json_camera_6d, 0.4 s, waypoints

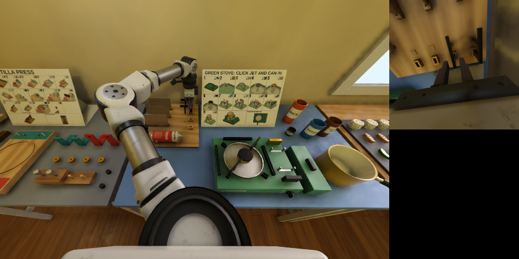R -26 -143 750, 0 64 77, 1 -77 64, 26. Base. Head 0 50. Camera 567, 0 -64 -77
{"arm": {"position": [-0.026, -0.143, 0.750], "rotation": [-1.000, -0.003, 0.007, 0.006, -0.769, 0.640], "gripper": 0.026}, "base": [0.000, 0.000, 0.000], "head": [0.001, 0.872]}

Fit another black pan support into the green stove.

{"arm": {"position": [-0.026, -0.127, 0.768], "rotation": [-1.000, -0.004, 0.007, 0.007, -0.769, 0.639], "gripper": 0.026}, "base": [0.000, 0.000, 0.000], "head": [0.001, 0.872]}
